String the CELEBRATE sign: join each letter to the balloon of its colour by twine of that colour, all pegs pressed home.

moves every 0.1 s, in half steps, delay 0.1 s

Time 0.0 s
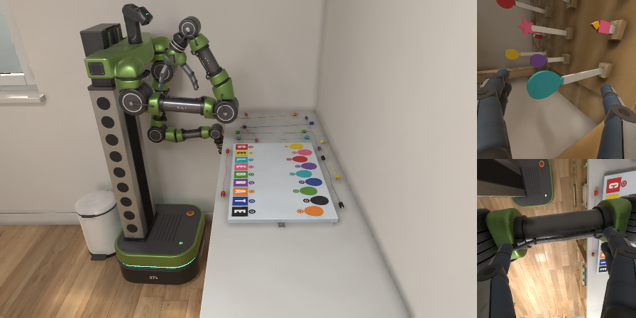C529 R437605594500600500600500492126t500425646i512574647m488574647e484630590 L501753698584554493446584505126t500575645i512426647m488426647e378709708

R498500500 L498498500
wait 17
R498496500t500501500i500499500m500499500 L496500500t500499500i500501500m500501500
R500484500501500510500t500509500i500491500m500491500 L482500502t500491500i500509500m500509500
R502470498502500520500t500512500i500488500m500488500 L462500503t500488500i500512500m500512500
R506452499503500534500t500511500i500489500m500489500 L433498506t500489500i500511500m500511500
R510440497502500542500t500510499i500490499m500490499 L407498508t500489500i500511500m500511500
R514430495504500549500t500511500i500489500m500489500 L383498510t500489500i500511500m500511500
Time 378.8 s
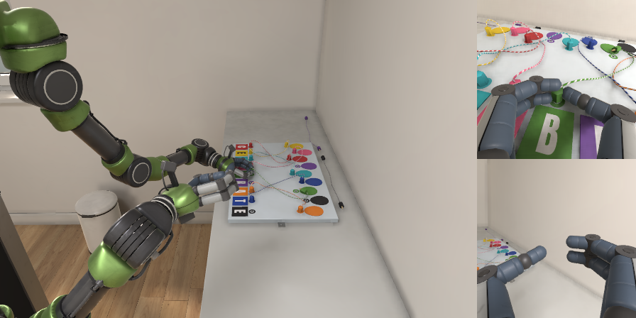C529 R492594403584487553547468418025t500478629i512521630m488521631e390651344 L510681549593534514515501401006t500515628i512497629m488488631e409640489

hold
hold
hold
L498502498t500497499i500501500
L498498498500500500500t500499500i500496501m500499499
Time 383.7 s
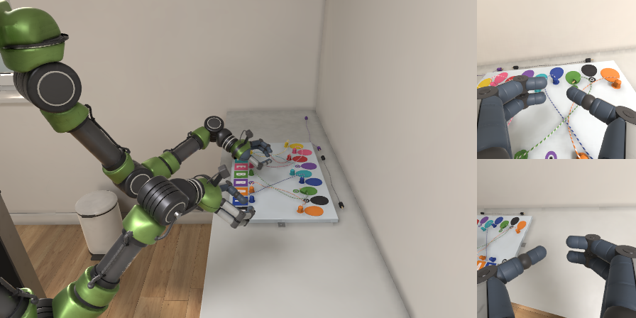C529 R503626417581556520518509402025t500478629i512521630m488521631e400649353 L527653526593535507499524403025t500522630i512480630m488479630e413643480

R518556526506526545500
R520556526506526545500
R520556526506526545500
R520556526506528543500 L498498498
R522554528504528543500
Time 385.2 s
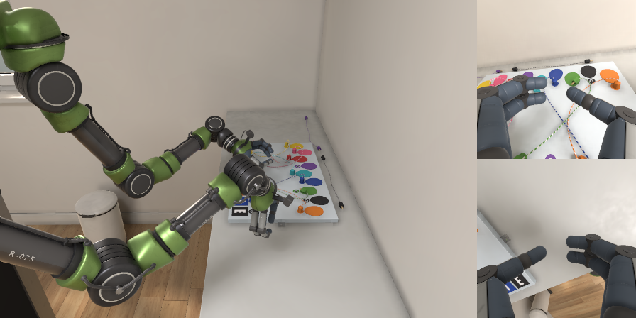C529 R518659436509600500450505413025t500478629i512521630m488521631e434628376 L527653525594534507498525403025t500522630i512480630m488479630e413643479

R522520528504520526500
R516514522504516520500
R509506513
R503502506501506506500
hold
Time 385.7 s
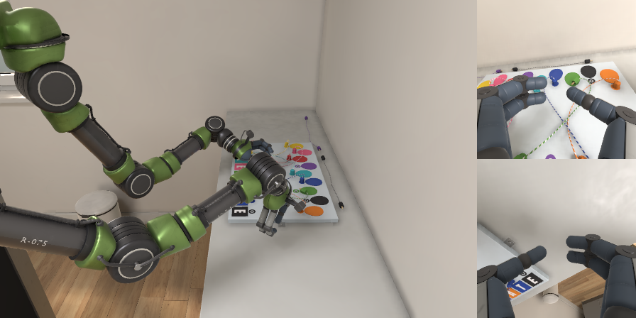C529 R521662441495600502441499419025t500478629i512521630m488521631e441620379 L527653525594534507498525403025t500522630i512480630m488479630e413643479

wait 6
L498496496
hold
hold
hold
hold
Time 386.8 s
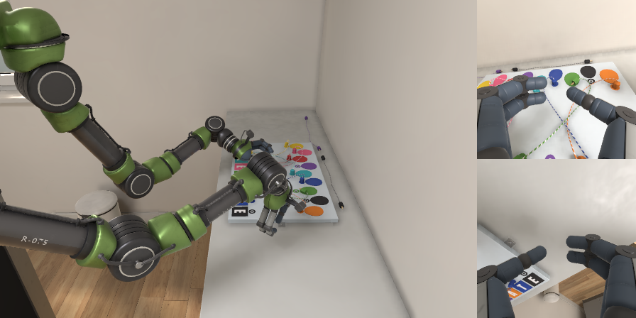C529 R521662441495600502441498419025t500478629i512521630m488521631e441620380 L527653525594534507498525403025t500522630i512480630m488479630e413643479

B501502500
B504509500
B508518500
B513528500
B518537499
B521546499
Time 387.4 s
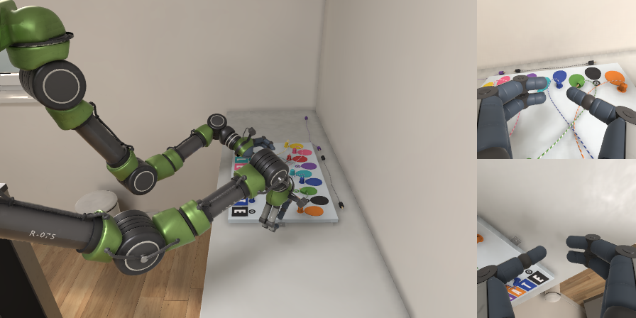C529 R525662448495600502441499419025t500478629i512521630m488521631e446619390 L531652532594534507498525403025t500522630i512480630m488479630e418643490

L500502504 B524552499
B526556500
B528559499
B528561499
B528561499
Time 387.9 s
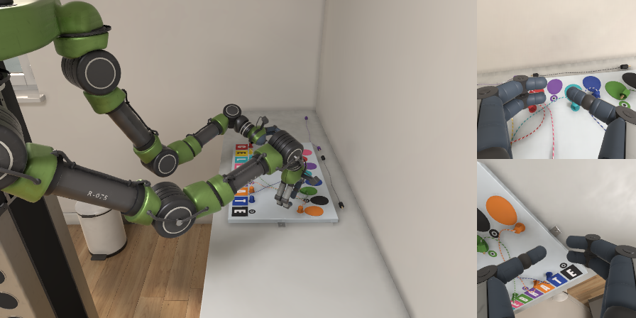C529 R537662473495600502441498420025t500478629i512521630m488521631e457620412 L544653557594534507498525403025t500522630i512480630m488479630e430643512

B527559499
B525555499
B523550499
B520543500
B516535500
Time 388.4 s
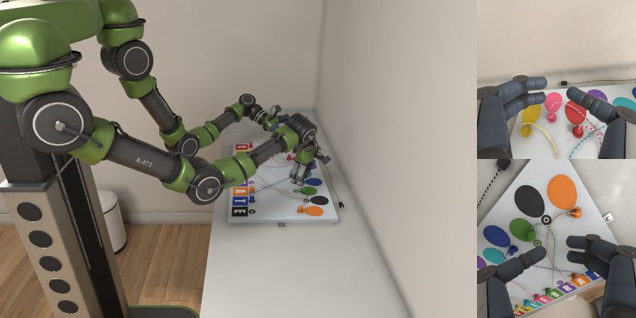C529 R553662504495600502440498420025t500478629i512521630m488521631e474620445 L560653588594534506497525403025t500522630i512480630m488479630e446643545

B512526500
B508517499
hold
hold
hold
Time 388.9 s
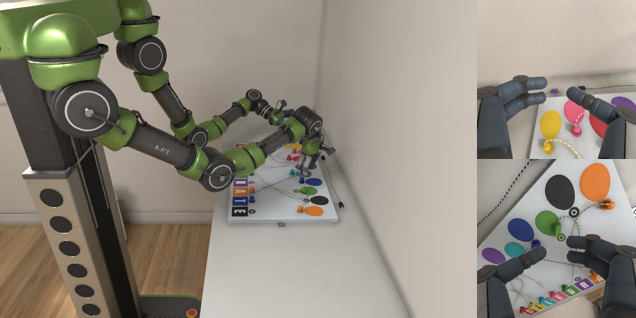C529 R558662514495600502440498420025t500478629i512521630m488521631e477620452 L565653598594534506497525403025t500522630i512480630m488479630e450643552

hold
hold
hold
hold
hold
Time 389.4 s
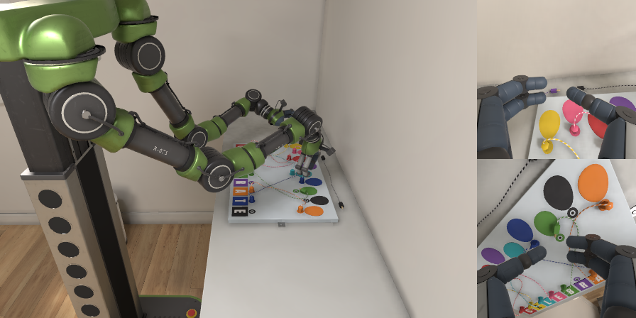C529 R558662513495600502440498420025t500478629i512521630m488521631e477620453 L565653597594534506497525403025t500522630i512480630m488479630e450643553

hold
hold
hold
hold
hold
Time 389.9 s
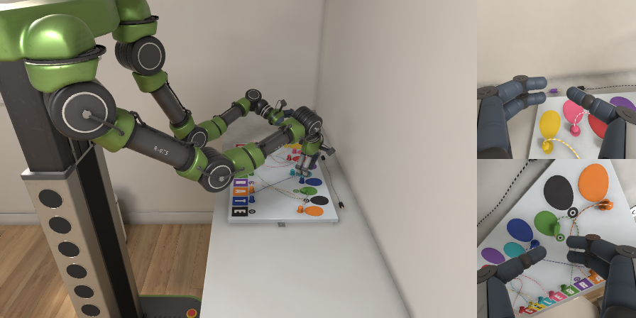C529 R558662513495600502440499420025t500478629i512521630m488521631e477620453 L565653597594534506497525403025t500522630i512480630m488479630e450643553

hold
R496526498
R494556497500498500500
R494582499500496500500
R494590499
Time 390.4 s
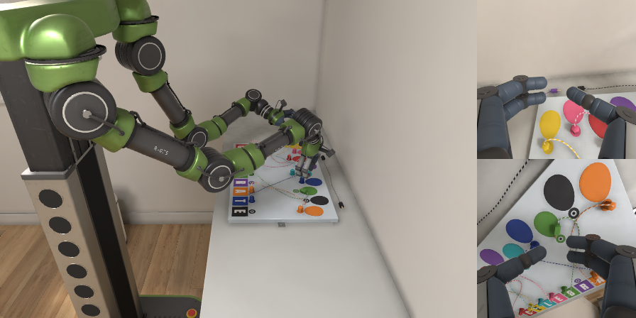C529 R558667513495600502441498420025t500478629i512521630m488521631e477621452 L565653597594534506497525403025t500522630i512480630m488479630e450643553

R496584500
R496574498
R496556498
R496540498
R498524498
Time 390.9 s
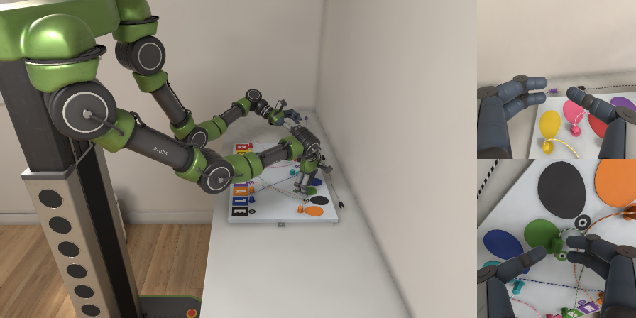C529 R557682514495600502442498419025t500478629i512521630m488521631e477621452 L565653597594534506497525403025t500522630i512480630m488479630e450643553

R498516498
hold
hold
hold
Rt500504500i500496500m500495499
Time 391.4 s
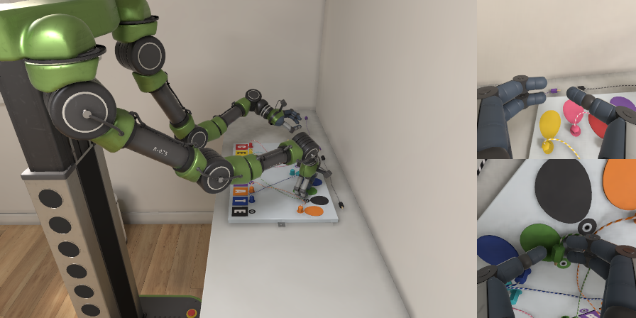C529 R558685514495600502442499419025t500479629i512521630m488521631e477621452 L565653597594534506497525403025t500522630i512480630m488479630e450643553

Ri500495500
Rt500504501i500495500m500495500
Rt500504501i500495500m500495500
Rt500504501i500495500m500495500
Rt500505500i500495500m500495500
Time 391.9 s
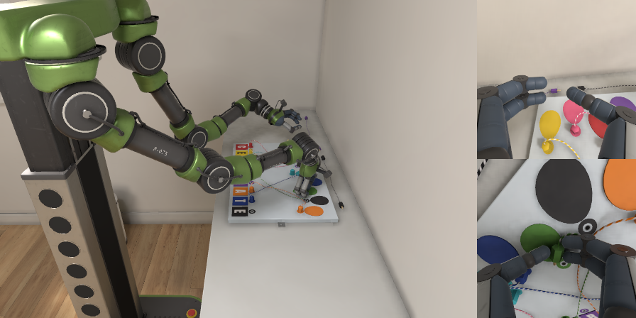C529 R558685514495600502442499419012t500484629i512514631m488514631e477621452 L565653597594534506497525403025t500522630i512480630m488479630e450643553

Rt500500501i500495500m500499500
Rt500499500i500495500
Ri500495500m500501500
Ri500494500
Ri500494499
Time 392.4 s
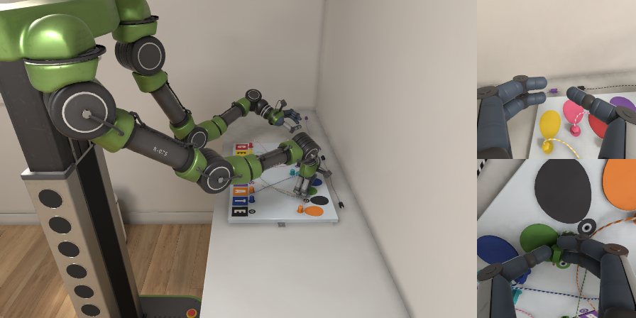C529 R558685514495600502442499419009t500485629i512508631m488514631e477621452 L565653597594534506497525403025t500522630i512480630m488479630e450643553

Ri500494499
Ri500494499
Ri500494499
Rt500502499i500498498m500498499
Rt500504498i500497497m500496498
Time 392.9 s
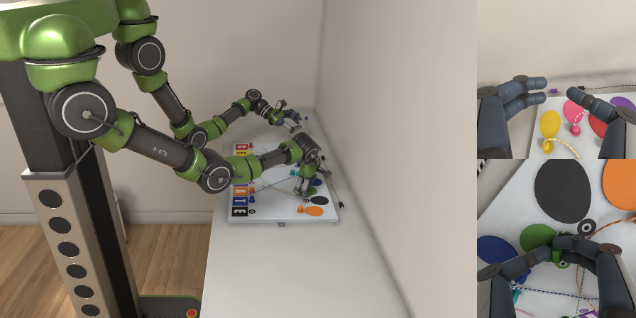C529 R558685513495600502442499419008t500484629i512504632m488514631e477621452 L565653597594534506497525403025t500522630i512480630m488479630e450643553

hold
R496492498
R496482498500498498500t500503499
R494478499501496494500
R492478501501490490500
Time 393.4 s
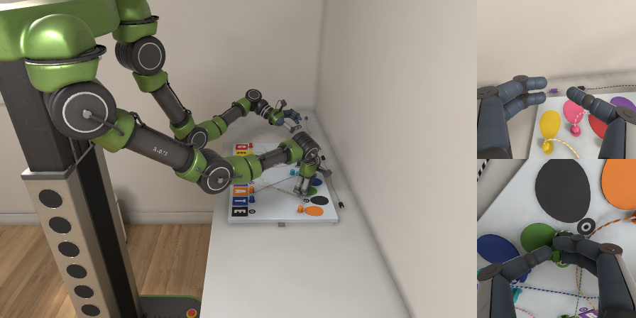C529 R557683514496600502442499418005t500486628i512504631m488512630e476621452 L565653597594534506497525403025t500522630i512480630m488479630e450643553

R488476505500484482500i500498499
R485470507498480474500t500501500m500499500
R479466510499474468500
R477462510499472464500
R473462512500470460500
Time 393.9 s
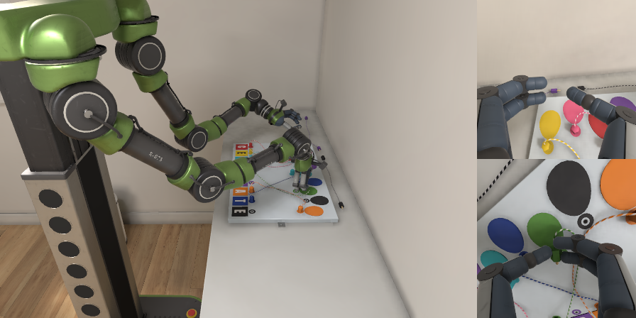C529 R555678515512599502454507411006t500485629i512505631m488512630e469629450 L565653597594534506497525403025t500522630i512480630m488479630e450643553

R473462514498470458500
R471464515498468458500
R470464517498468458500
R470468519498468458500
R470472519498470458500
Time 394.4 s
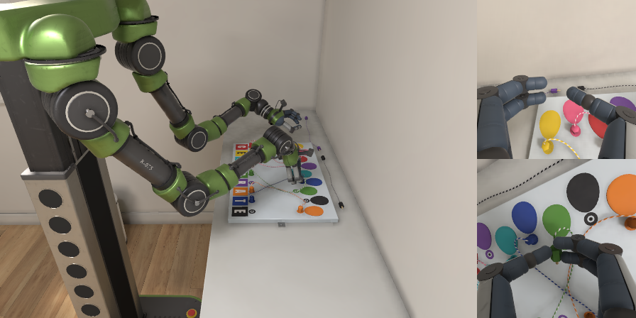C529 R551671519539592506478516404006t500485629i512505631m488512630e457637446 L565653597594534506497525403025t500522630i512480630m488479630e450643553

R472476520498470458500
R476480518498470458500
R481484514498470458500
R485488509498472458500
R494494501496472457500
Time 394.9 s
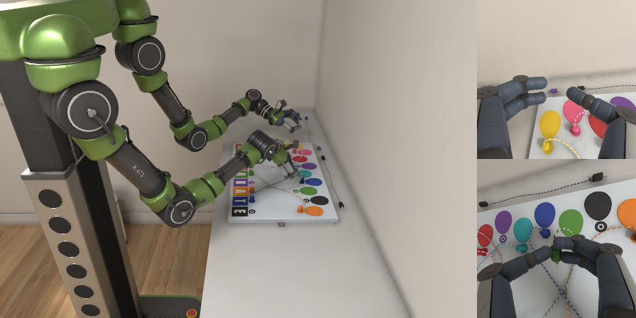C529 R547667523561578515502517401006t500485629i512505631m488512630e448642442 L565653597594534506497525403025t500522630i512480630m488479630e450643553

R501498494494474455500
R509506487494476453500
R514514479492476453500
R518522476492478453500
R518530476490480453500
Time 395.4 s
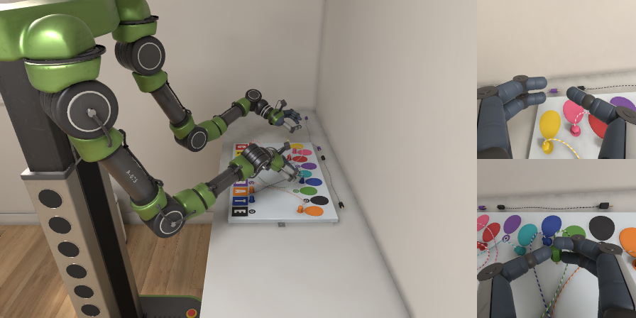C529 R549668521579557523523508403006t500485629i512505631m488512630e443646436 L565653597594534506497525403025t500522630i512480630m488479630e450643553

R514534479490482457500
R512534483490484459500
R507532489491488467500
R503528490492490473500
hold
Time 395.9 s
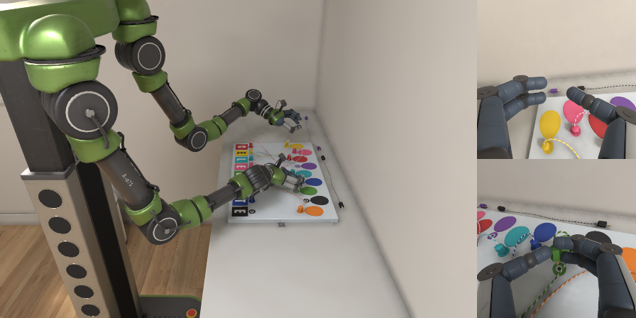C529 R552674518588539529533496406006t500485629i512505631m488512630e440647433 L565653597594534506497525403025t500522630i512480630m488479630e450643553

hold
R498500498498500496500
hold
hold
hold
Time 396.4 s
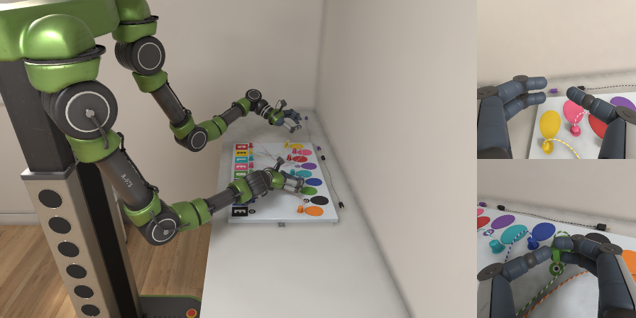C529 R552675518589534529534492406006t500485629i512505631m488512630e440647432 L565653597594534506497525403025t500522630i512480630m488479630e450643553

R494506497504500500500
R492514495508502503500
R492520495508502503500
R498518498
R500516500
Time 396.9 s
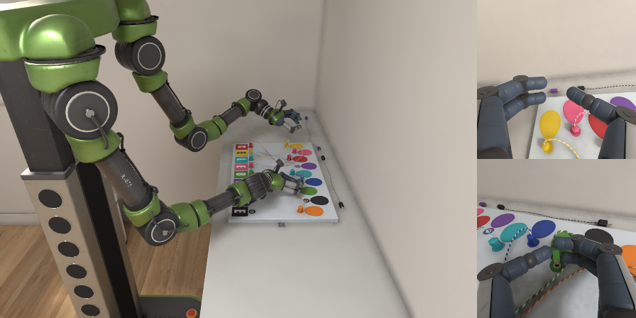C529 R552678518589534530533496406006t500485629i512504631m488512630e439647432 L565653597594534506497525403025t500522630i512480630m488479630e450643553

R502514500
R502508500
hold
hold
hold
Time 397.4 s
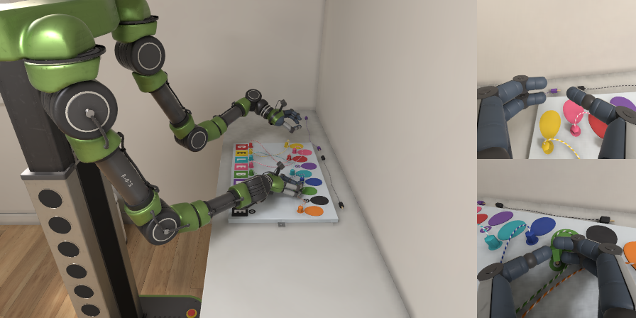C529 R552680518589534530533496406006t500486629i512504631m488512630e440647433 L565653597594534506497525403025t500522630i512480630m488479630e450643553

R494500497t500502499m500498499
R488502495t500503499i500497498
R486502495
R484504495m500497499
R484506495t500503499
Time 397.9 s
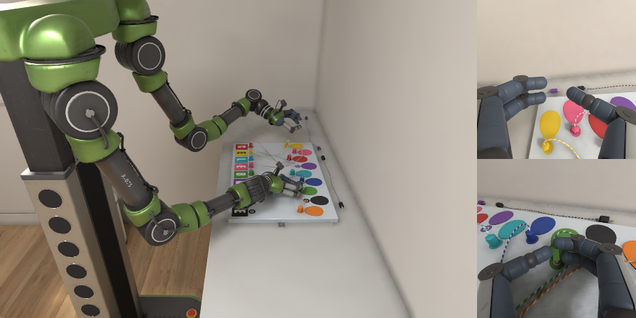C529 R551680518589534530533496406005t500486628i512504631m488512631e439647432 L565653597594534506497525403025t500522630i512480630m488479630e450643553

R486508495
R488510495t500502499
R492512495
R492514495
R494514497
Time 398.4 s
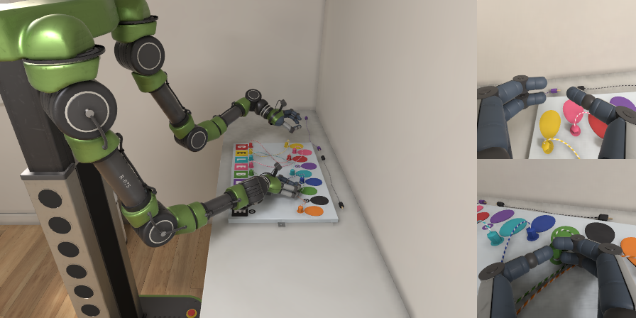C529 R550680517589533530533496406003t500487628i512504630m488511630e438648431 L565653597594534506497525403025t500522630i512480630m488479630e450643553

R494514497
hold
hold
hold
R496504498i500499499m500499499
R498500498500500500500t500497501i500506501m500504500
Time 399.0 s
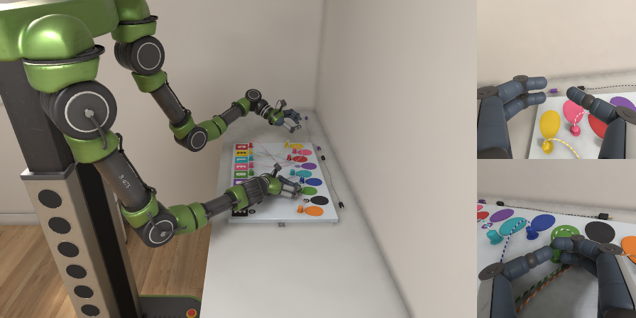C529 R550680517589533530533496406003t500487628i512504630m488511630e438648431 L565653597594534506497525403025t500522630i512480630m488479630e450643553

R496496498t500493501i500514500m500508500
R496488500500500500500t500491502i500516501m500509501
R495468506497498508500i500515501
R499450512492498517500t500497500i500508500
R502452526486498525500t500499500i500502500
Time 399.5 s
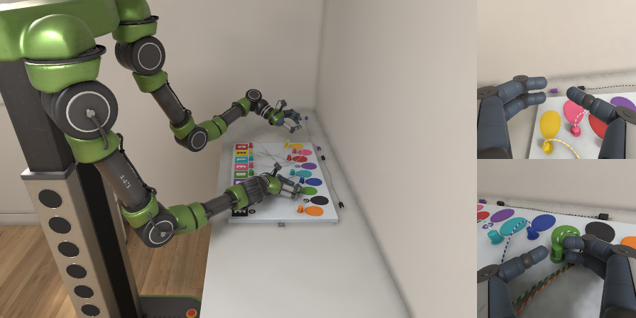C529 R550679517589534530533496406022t500479630i512519631m488519631e438648431 L565653597594534506497525403025t500522630i512480630m488479630e450643553

R503468534484498527500m500501500
R504492528488500521500
R503510516
R500524504497500506500
R498532498
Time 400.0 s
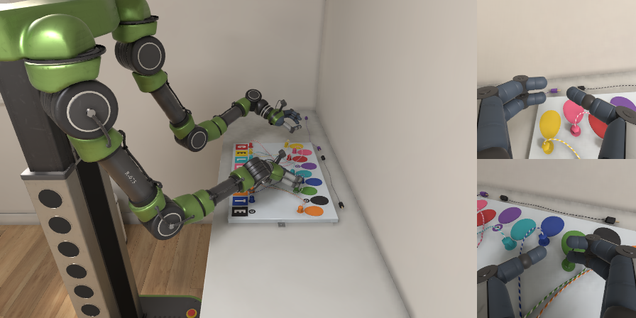C529 R550675523583549528535494407025t500479630i512521631m488521631e443646436 L565653597594534506497525403025t500522630i512480630m488479630e450643553

R501530494
R505530494
R503528490
R499526488m500504504
R491526489m500505505
